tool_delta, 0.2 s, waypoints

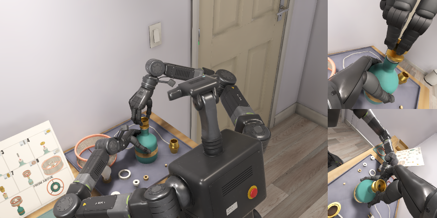R -117 947 1251, 0 100 0, -64 0 -77, 33, tips 15 23 124, 24 71 125, 6 70 125, -10 40 64, -21 39 57. L -112 1073 1253, 80 58 16, 17 3 -98, 96, tips 16 12 122, 21 -105 124, 4 -96 126, -13 -96 122, -28 -97 106. Base. Camera 1910, -2 58 81, 100 3 0

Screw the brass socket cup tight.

R500500500499500558485t502513498i499494499m500493498r500500497l501501498 L498500501499500498487t501496501i497508502m500503500r501502501l500500500 B500500500
